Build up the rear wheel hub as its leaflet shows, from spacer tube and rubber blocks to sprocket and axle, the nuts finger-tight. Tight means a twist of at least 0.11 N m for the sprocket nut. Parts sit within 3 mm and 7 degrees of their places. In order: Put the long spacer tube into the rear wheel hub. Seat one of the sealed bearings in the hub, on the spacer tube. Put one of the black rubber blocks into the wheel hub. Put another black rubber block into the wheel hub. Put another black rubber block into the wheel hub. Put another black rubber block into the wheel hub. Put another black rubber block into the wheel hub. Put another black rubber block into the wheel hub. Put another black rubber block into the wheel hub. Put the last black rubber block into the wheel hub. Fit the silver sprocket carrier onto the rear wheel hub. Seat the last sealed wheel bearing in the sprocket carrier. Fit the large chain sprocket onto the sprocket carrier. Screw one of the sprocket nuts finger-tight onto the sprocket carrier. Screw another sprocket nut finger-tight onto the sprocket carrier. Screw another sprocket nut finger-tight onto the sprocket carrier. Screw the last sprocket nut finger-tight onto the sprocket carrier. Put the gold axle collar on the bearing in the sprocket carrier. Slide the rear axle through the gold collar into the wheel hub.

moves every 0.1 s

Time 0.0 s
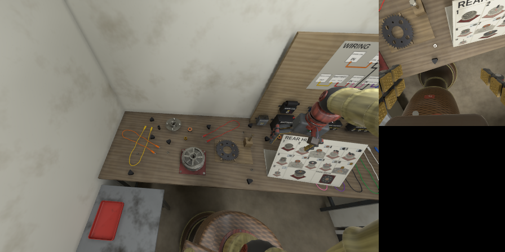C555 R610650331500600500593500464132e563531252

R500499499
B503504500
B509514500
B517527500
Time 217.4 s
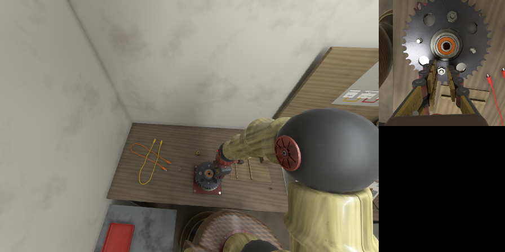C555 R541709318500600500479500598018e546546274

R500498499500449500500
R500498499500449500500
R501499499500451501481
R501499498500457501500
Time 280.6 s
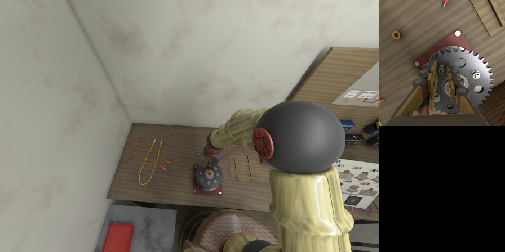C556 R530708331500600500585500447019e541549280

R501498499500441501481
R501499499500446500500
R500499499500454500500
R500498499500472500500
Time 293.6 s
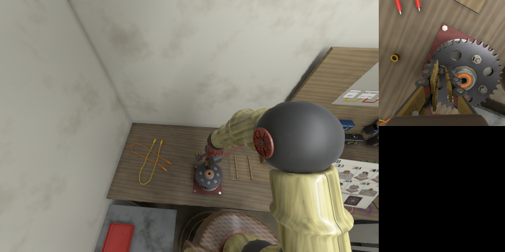C556 R530709331499600500529500404012e541549280

R501498498500559499500
R501498498500559499500
R501498498500560499500
R501498498500559499510
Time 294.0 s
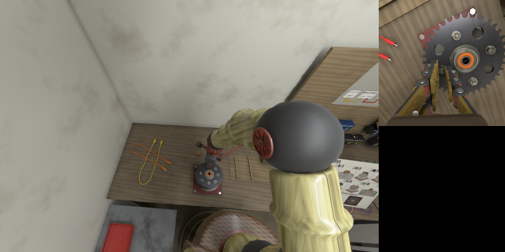C556 R530709331500600500444500417012e541549280

R501498498500554499507
R501498498500546499500
R501498498500528500500
R500498498500508500500
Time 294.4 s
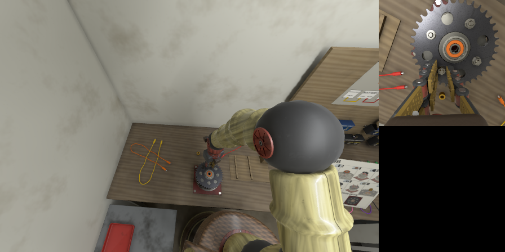C556 R530709331500600500409499458019e541549280

R500498499501487500500
R500499499501469500500
R501499499500456500500
R501499499500448500500
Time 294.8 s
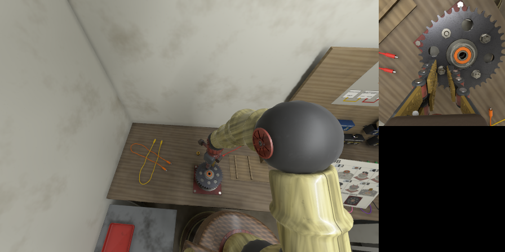C555 R530709331500600500440500420019e541549280

R501498499500445500500
R500498498500444500500
R500498498500444501500
R501498499500444501500
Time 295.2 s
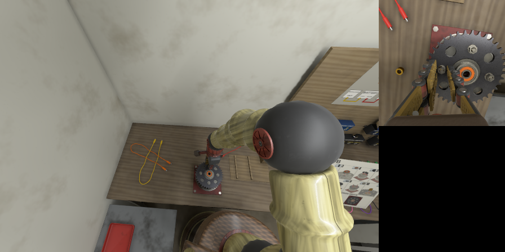C556 R530709331500600500520500402019e541549280

R501498499500444500500
R501499499500444500500
R500499499500444500500
R500498499500445500481
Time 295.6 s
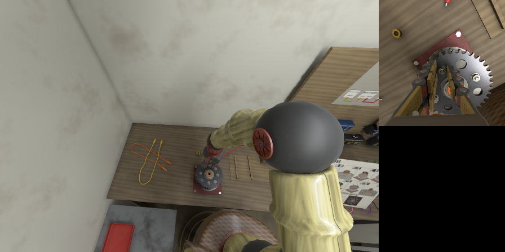C556 R530709331500600500586500449019e541549280

R501498498500452500500
R501498498500462501500
R501499499500478500500
R501499499500495500500
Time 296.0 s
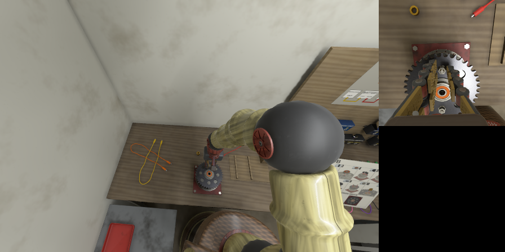C555 R530709331500600500600500493016e541549280

R500499499500515500500
R500498499500533500500
R500498498500547500500
R500498499500555500500
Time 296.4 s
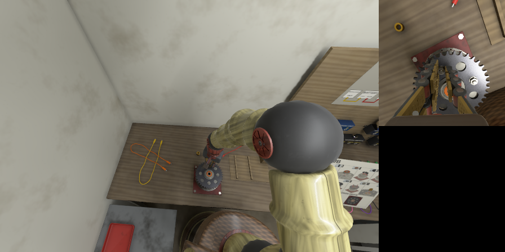C556 R530709331500600500582500443012e541549280

R500498499500558500500
R500498499501559500500
R501498499501560500500
R501498499500560500500
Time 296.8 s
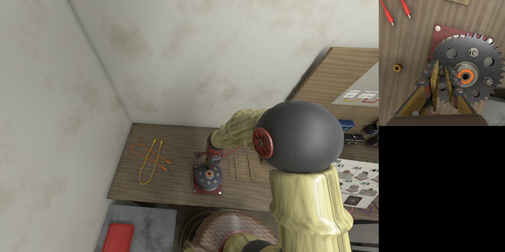C555 R530709331500600500507500400011e541549281

R501498499500559499500
R501498499500558499510
R501498499501551499507
R501498499501541500500
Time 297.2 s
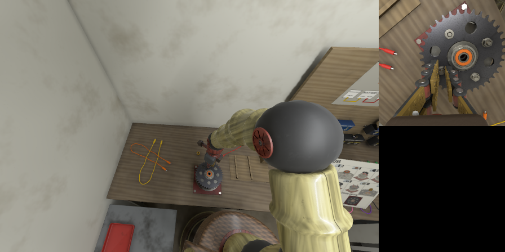C556 R530709331500600500434500425011e541549281

R500498499500523500500
R501498499500505500500
R501499499500486500500
R500499498500470500500
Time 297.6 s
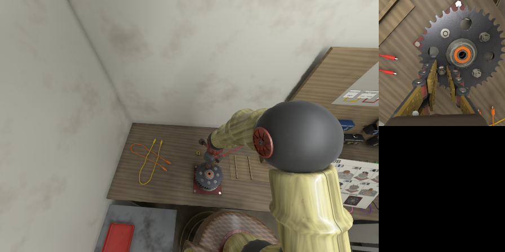C556 R530709331500600500435500424018e541549281

R500498498500456500500
R501498499501447500500
R501498499500444501500
R500499498500443501500
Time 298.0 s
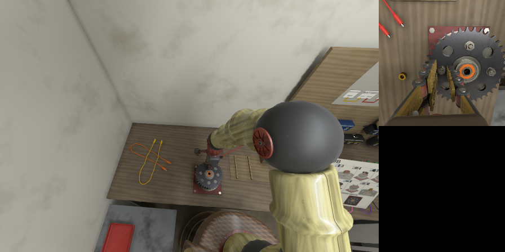C555 R530709331500600500507500400018e541549281

R500499499500443500500
R501498499500444500481
R501498499500452500500
R501498499500462501500
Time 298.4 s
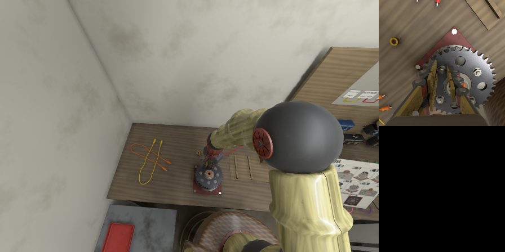C556 R530709331500600500574500433018e541549280

R500499498500478501500
R500499499500492500500
hold
Re499497508
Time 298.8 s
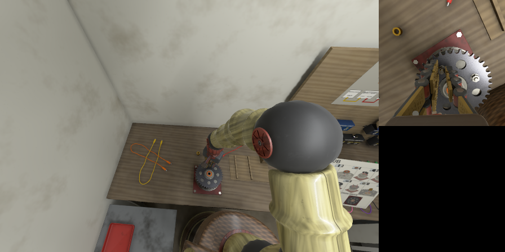C555 R530709331500600500583500444012e541549281

R501498499
hold
hold
R501498499500518500500
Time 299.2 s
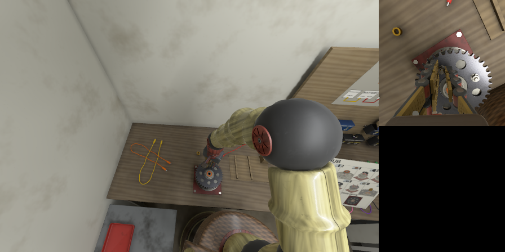C556 R530709331500600500581500441012e541549281

R501498499501537500500
R501498499501550500500
R500498499500555500500
R500498498500552500500
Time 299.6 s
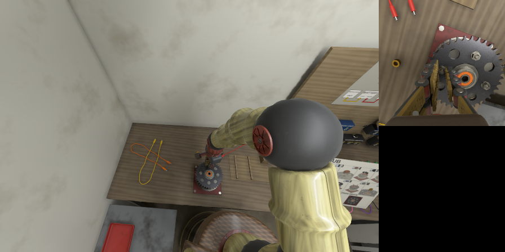C556 R530709331500600500520500402012e541549281

R501498498500544499500
R500498499500527500500
R500498499
hold
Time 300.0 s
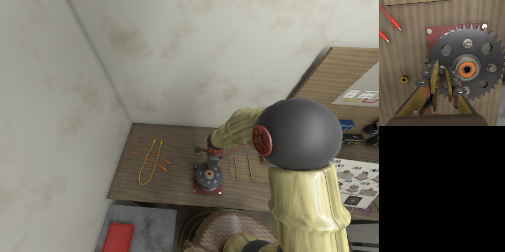C556 R530709331500600499488499401011e541549281

hold
R501498499501501500510
hold
hold
hold
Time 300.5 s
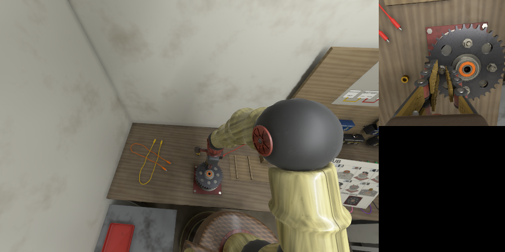C556 R530709331500600500488500401016e541549281

hold
hold
hold
hold
R500490499500501500513
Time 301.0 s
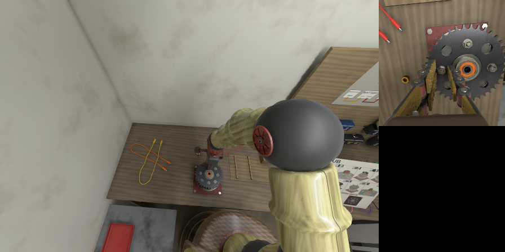C556 R530709331500600500487500401022e541549281

R498482502
R494481513500503500500
R489488526500505500500
R482501541500507500500
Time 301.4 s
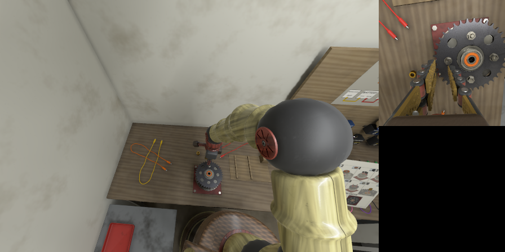C555 R528703338500600500483500402025e540547281

R478514550500509500500
R478528550500510500500
R481537543501510500500
R488540528501509500500
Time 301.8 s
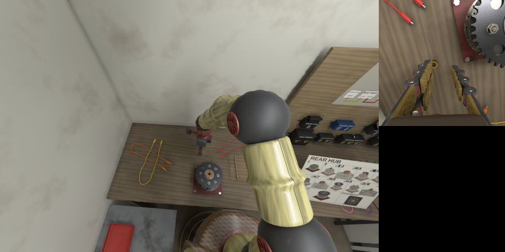C556 R519714358501600499469499405035e534560298

R494538514501507501500
R498528505502504501500
R500518501
R501507498502501500500
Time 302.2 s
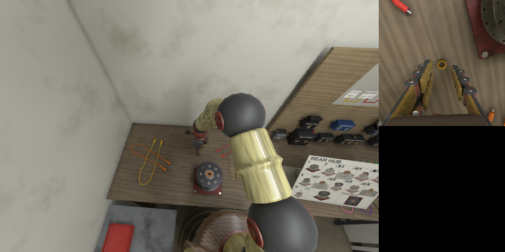C556 R517727362500600499463500407035e531570306

R501502497
hold
hold
R501507500
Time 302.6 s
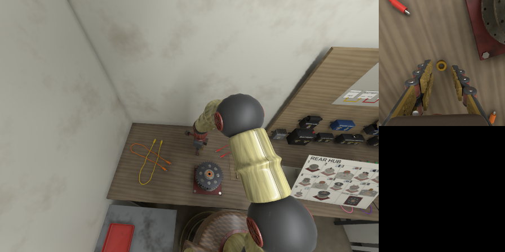C556 R517728362500600500462500407035e531571307

R501515500
R501517499
R500513500500500501500
R500506498
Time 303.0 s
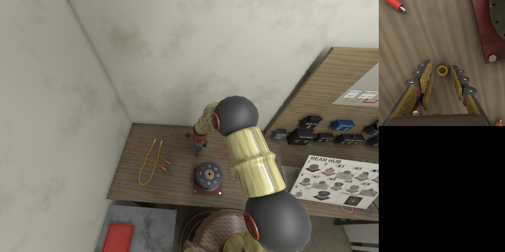C556 R517735362500600500462500407035e531576310

R501500498
Re497502507
R501498499500500500465
R500499499
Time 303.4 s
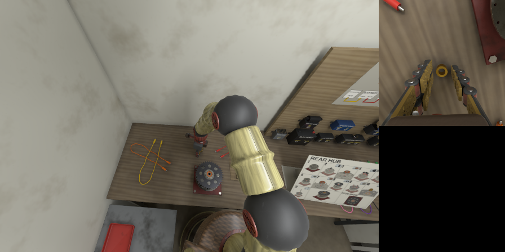C556 R517736362500600500462500407035e530576311

R500499500
hold
hold
hold
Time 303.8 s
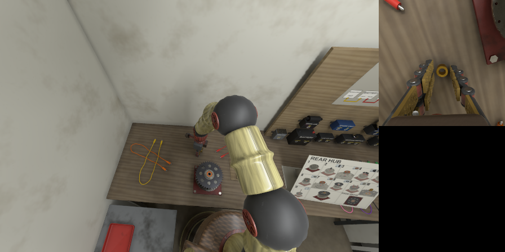C556 R517736362500600500462500407027e530576311

hold
hold
hold
hold
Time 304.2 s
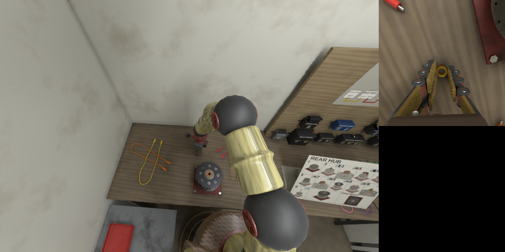C556 R517736363500600500462500407020e530576311

hold
hold
R501489498
R501478497
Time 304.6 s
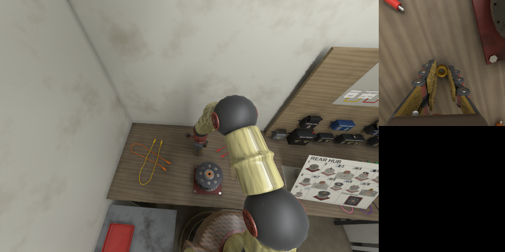C556 R517735362500600500462500407020e531575310

R502462495
R503451489
R506443479
R510443467
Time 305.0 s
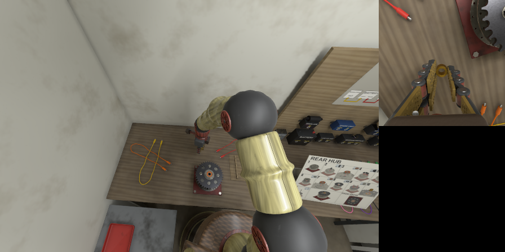C556 R518716357499600501462500407020e534561298

R514451455
R516462446
R518474440
R518484439
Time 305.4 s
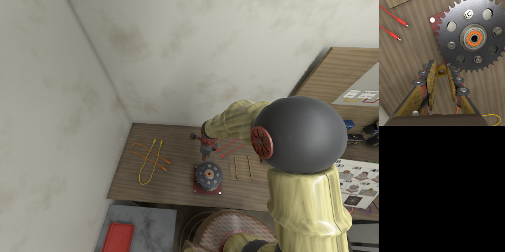C556 R524699337499600501462501407020e539545277

R516498448
R512510461
R507516477
R503514490
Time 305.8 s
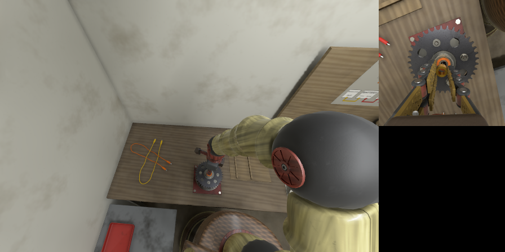C555 R529702321499600500462500407020e541542270

R501508496
hold
hold
hold
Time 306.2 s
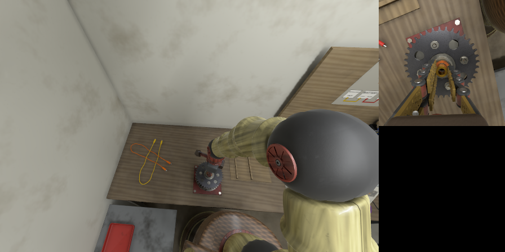C556 R529704319500600500462500407020e541543271

hold
hold
hold
hold
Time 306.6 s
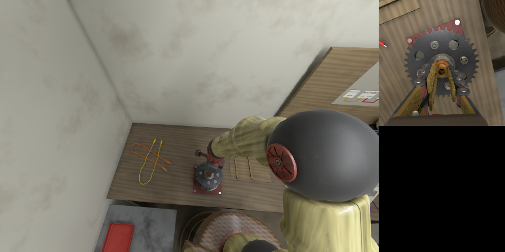C555 R529704320500600500462500407020e541543271

R500502498
R500505498
hold
R501500499
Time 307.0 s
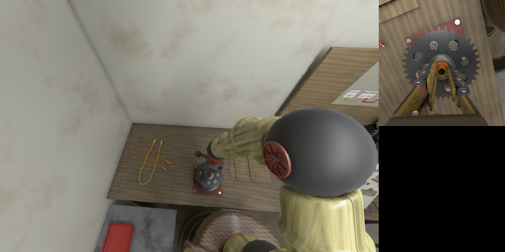C555 R529706319500600500462499407020e541544273

hold
hold
R501499498501500500512
hold
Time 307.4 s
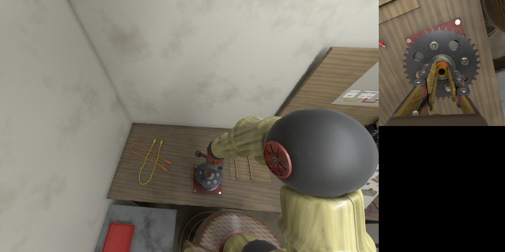C555 R529706319500600500462500407020e541544272

hold
hold
hold
hold
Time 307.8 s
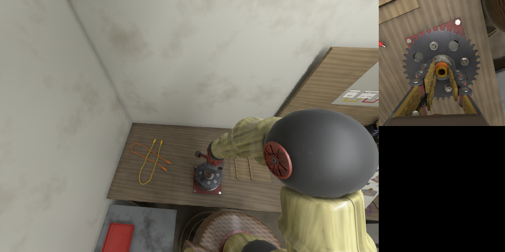C555 R529706319500600500462500407028e541544272

R500498499
hold
hold
hold
R502491499
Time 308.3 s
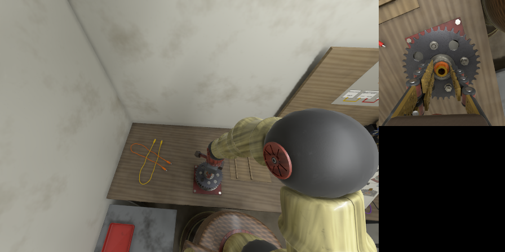C555 R529706319500600500462500407032e541544272

R505484500500501500500
R517479504500502500500
R531479509500502500500
R545482514499503500500
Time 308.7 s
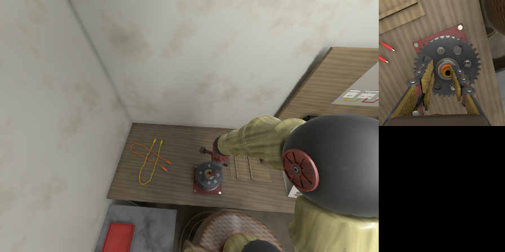C555 R536699322499600501460500408032e546541267

R555486518499504499500
R560489520500504499500
R561491519500504499500
R561493519500504499500
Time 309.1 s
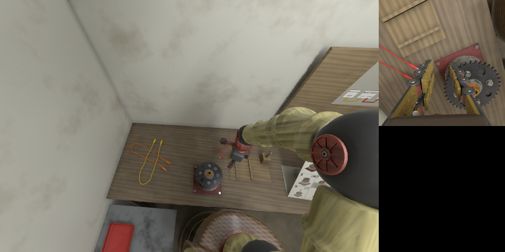C555 R560694330499600500455499411032e555540269

R561494518500504498500
R561496518500504498500
R561496519501504498500
R562497520501504499500
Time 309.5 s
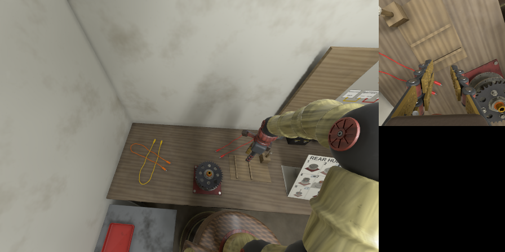C556 R586692338499600500450499414032e565543274

R562498519500504499500
R561501519500503498500
R558502518500503498500
R550505515500503499500
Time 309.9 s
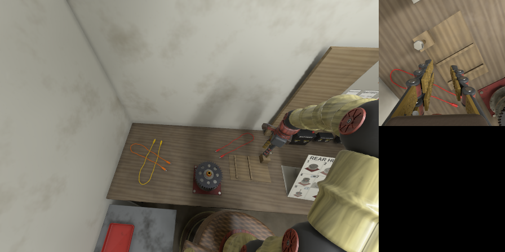C556 R611693346499600500445499416032e577549281

R540507512501503499500
R526509507
R514509503
R505506501
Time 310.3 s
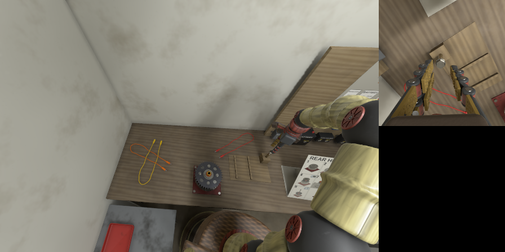C556 R624697350499600500443499418032e584554286

hold
hold
hold
hold
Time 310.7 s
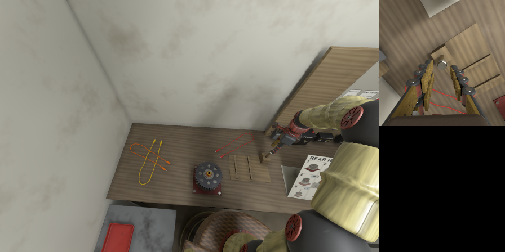C556 R624697350500600500443500418032e585555286

hold
hold
R498498499
hold
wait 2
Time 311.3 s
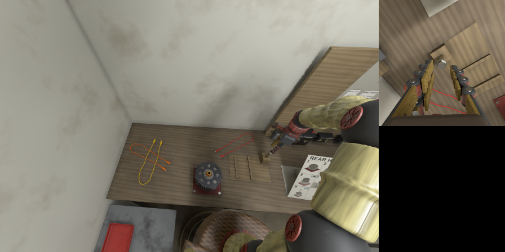C556 R624697350500600500443500418032e585554286

R500507499
R500515499
R500517499
R501513499
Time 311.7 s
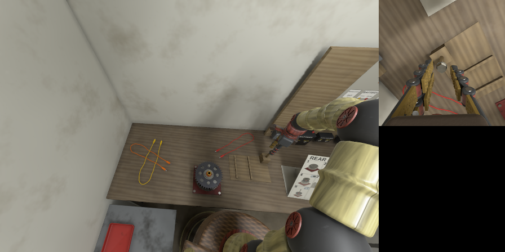C556 R624703350500600500443500418032e586557289

R500506498
R499501498
hold
R499499499500500500468
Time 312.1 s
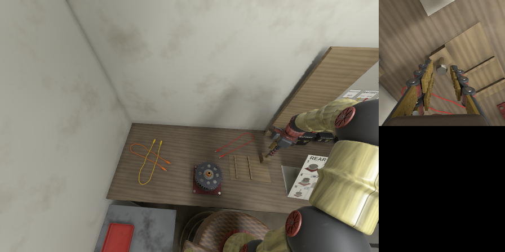C556 R624705350500600500443500418032e587558289

hold
hold
R500499499
hold
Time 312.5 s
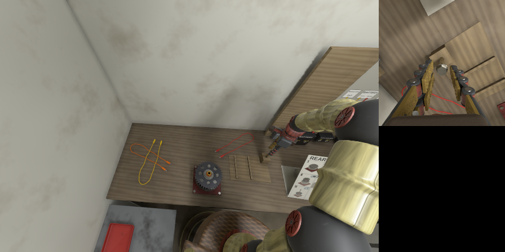C556 R624705350500600500443500418028e587558290

hold
hold
hold
hold
